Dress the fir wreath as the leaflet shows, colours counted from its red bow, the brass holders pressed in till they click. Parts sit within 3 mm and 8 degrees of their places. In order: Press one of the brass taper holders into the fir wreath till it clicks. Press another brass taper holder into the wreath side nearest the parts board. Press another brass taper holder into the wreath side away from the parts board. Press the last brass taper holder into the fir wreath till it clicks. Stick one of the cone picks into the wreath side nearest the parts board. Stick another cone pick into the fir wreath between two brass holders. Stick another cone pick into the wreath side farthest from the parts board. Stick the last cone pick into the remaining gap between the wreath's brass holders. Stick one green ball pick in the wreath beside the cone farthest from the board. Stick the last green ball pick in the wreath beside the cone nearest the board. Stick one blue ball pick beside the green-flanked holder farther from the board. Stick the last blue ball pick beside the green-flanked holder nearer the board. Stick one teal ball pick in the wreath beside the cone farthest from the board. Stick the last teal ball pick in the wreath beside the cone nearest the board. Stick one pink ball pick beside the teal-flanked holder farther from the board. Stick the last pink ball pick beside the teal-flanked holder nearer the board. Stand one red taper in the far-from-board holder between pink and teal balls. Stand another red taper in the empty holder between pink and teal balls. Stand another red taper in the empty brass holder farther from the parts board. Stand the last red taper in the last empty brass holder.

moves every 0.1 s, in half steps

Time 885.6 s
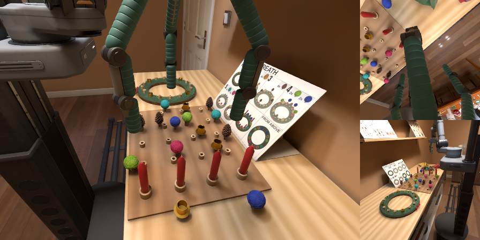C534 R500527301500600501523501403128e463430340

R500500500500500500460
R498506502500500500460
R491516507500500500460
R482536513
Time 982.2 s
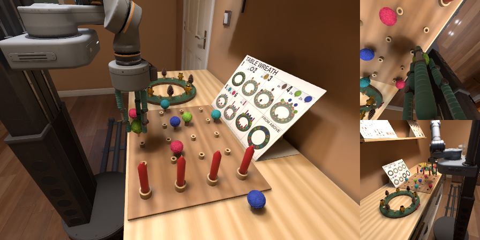C534 R466579360500600499496499400043e453452382

R517494610502486500500e507484572
R517492610502486500500e504484578
R517492612502486500500
R517492612502486500500
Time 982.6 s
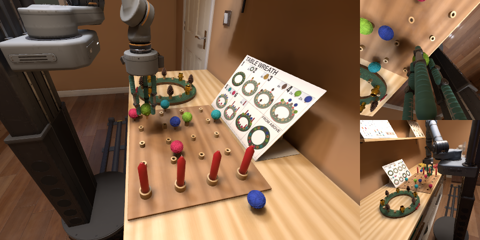C534 R469577387500600499508499400043e454448398

R519490610502486500500
R517492610502486498500
R517492610502484498500
R515492612502484500500
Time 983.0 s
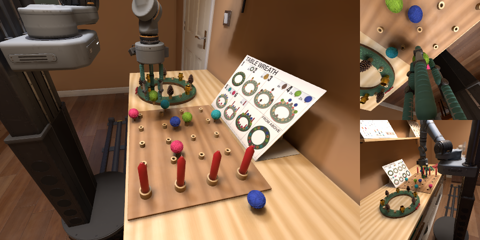C534 R473575411500600500519500402043e455446416

R517492610502486500500
R517492610502486500500
R517492610502486498500
R519492612502486498500
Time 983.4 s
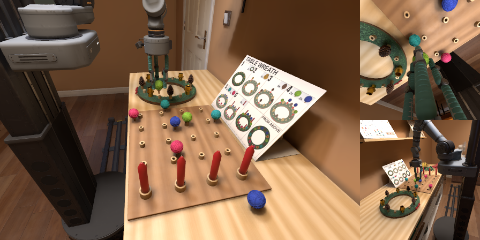C534 R475573431500600499528500404043e454445434

R517492610502486500500
R517492610502486500500
R519492610502486498500
R519490610502486498500e486512565
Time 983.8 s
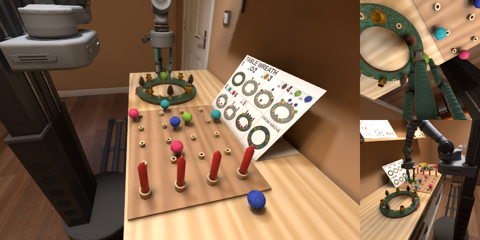C534 R478572455500600499538500408043e452446450

R517490610502486500500e487514561
R517492610502486498500e491516559
R518494608502486498500e493522558
R519492610502484500500
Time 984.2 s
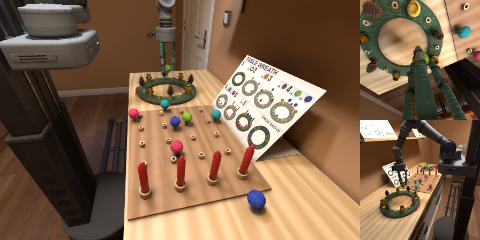C534 R482569482500600499549500413043e450450463

R517492610502484500500
R518492608502486498500
R518492608502486498500
R518490608502486498500
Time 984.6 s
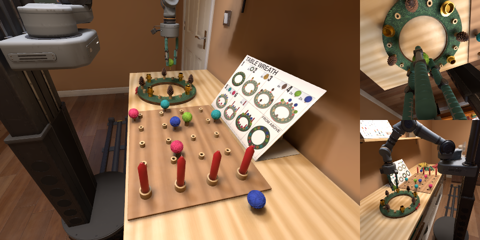C534 R485568506500600499558500419043e450456476

R520492608502486498500
R520502608502484500500
R517516602502484500500
R513542573502484498500
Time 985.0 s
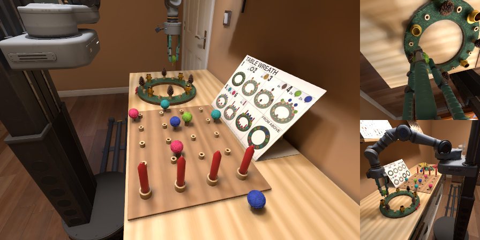C534 R488569528499600499567499426043e454468487

R507562544502486498500
R505556517504492499500
R505538505
R502518498
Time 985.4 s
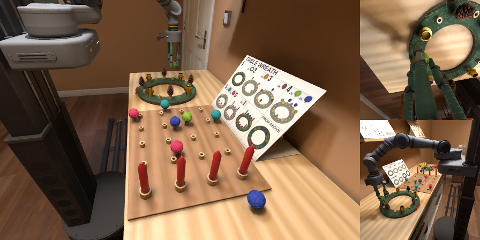C534 R489580532500600500571500430043e456479491

hold
R500500498
hold
R500502500
R498512502
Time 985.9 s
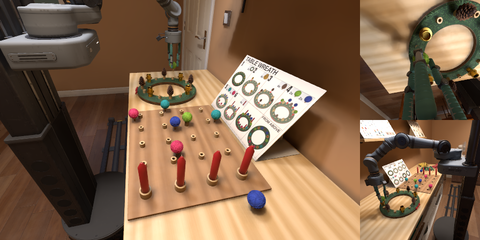C534 R489580532500600500571500429043e456479491

R495526505
R495540507
R497548506
R500540502
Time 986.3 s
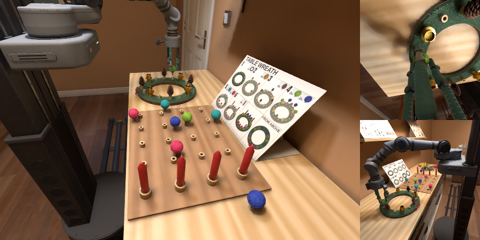C534 R487588533500600500571500430043e456485493

R500528500
R500522500
R500522500
R500514500
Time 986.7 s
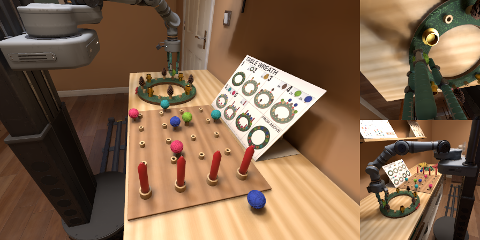C534 R488593533500600500571500430043e457489493

hold
hold
R500504500500500500511
hold
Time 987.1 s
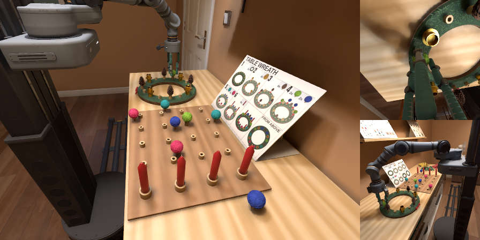C534 R488593533500600500571500429043e457489493

hold
hold
hold
hold
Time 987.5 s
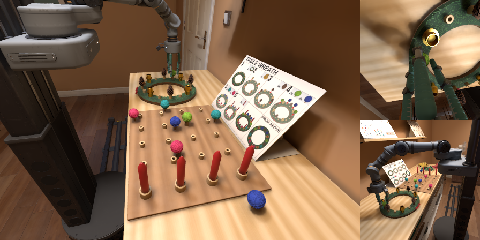C534 R488594533500600500571500429054e457490493

R500494502
R500482500
R498462498
R501438492e491454493
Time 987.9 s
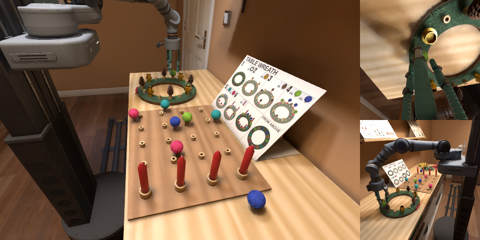C534 R488588533500600501571500430054e456486493

R504430472498500502506
R509438439
R514458411
R516480395
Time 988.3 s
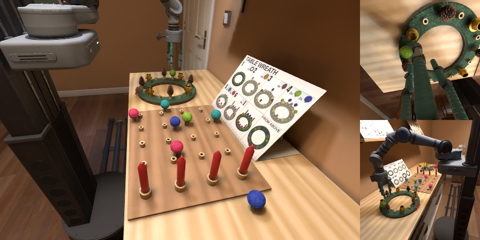C534 R490577521500600500571500429060e456471486

R514494393
R516498393
R516496393
R517496391e513476443
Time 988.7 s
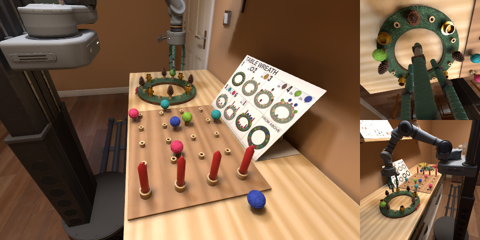C534 R494576495500600500571500430060e459461474

R517496391
R516496393
R518496394
R519498392
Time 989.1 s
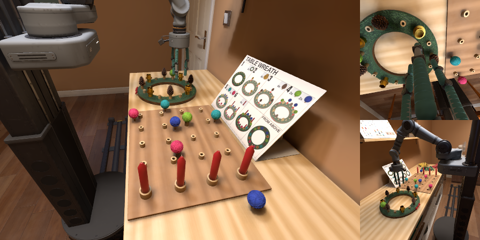C534 R498575475500600500571500430060e463456460

R517498391
R515496391
R514496393
R516496393
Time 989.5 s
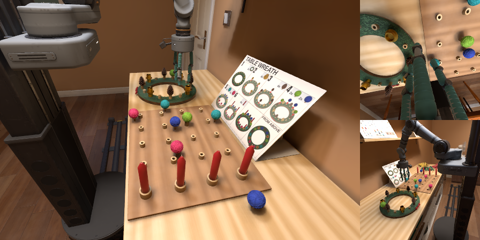C534 R502574449500600500571500430060e468453446

R516496393
R516496393e512498433
R517496391
R517496391
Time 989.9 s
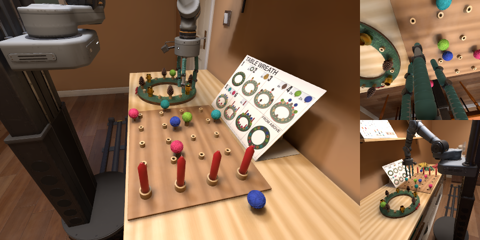C534 R506573429500600500571500430060e472452431

R516502393
R516514395
R513534415
R509556445
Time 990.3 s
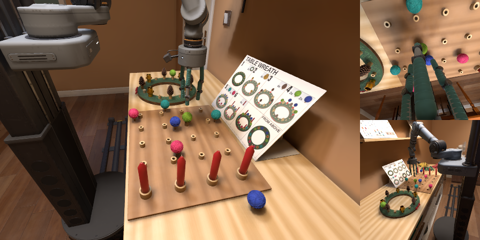C534 R510577407500600500571501430060e478454416

R504562474
R501546494
R500524502
R500510502
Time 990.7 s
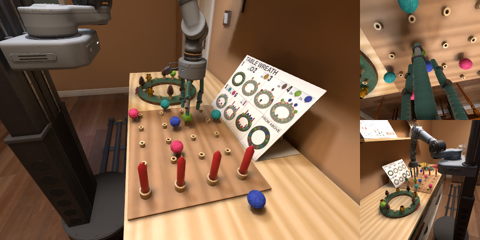C534 R510587404500600500571500430060e483462412

R500502500
hold
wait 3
R500498502
hold
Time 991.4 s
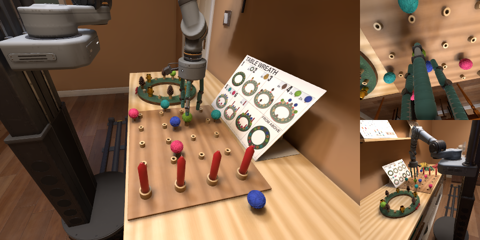C534 R510587404500600500571500429060e483462413

hold
hold
R496510501
R494522501
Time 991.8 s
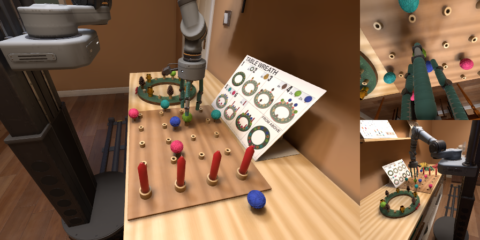C534 R509588404500600500571500429060e483462413

R492538501
R494548501
R496544501
R498530500e504528499
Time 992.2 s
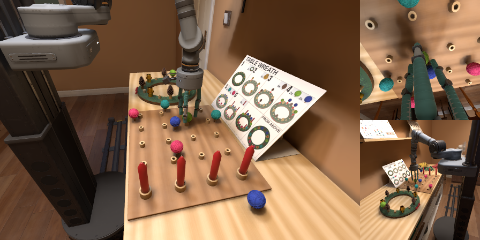C534 R508597404500600500571500429060e485469412

R500514500e500514500
Re498504502
hold
R500500500500500500480
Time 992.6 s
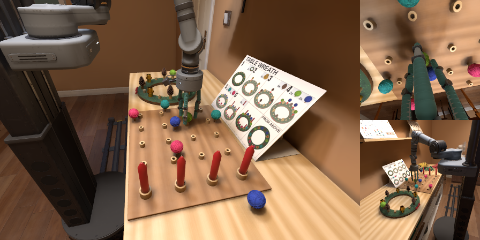C534 R508598404500600500571500429060e485471412

hold
hold
hold
hold
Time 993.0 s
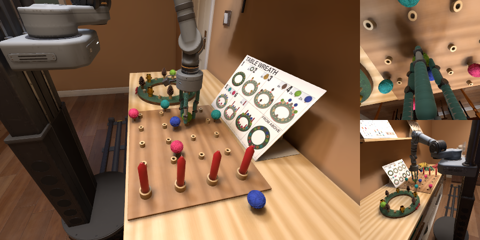C534 R508598404500600500571500429043e485471412

hold
R500498500
R500486500500500500496
R500472500
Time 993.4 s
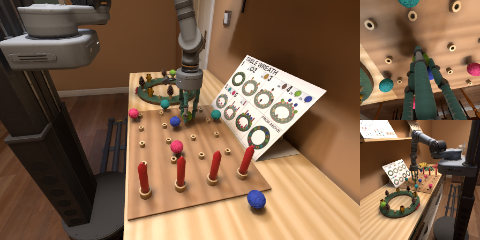C534 R508597404500600500571500429043e485470412

R499448504
R498428514500502500500
R496422540500506500500
R493430570500506502500
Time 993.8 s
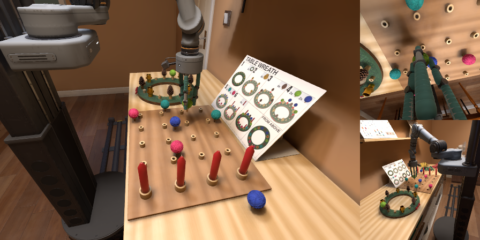C534 R508581410501600500569499427043e479459416

R490448594500506502500
R489466608
R487474609500504500500
R487474609502506500500
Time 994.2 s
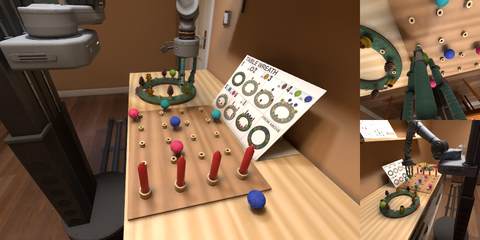C534 R505574429500600499567499425043e472452432

R489474610502506500500
R489476608502506500500
R489482610e468500566
R488494605502504500500
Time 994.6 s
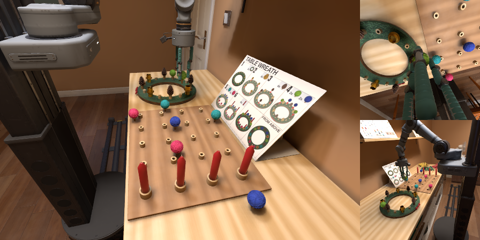C534 R502569456500600500563500423043e466450447

R490526577500506500500
R495556546500506500500
R501558518
R501538504
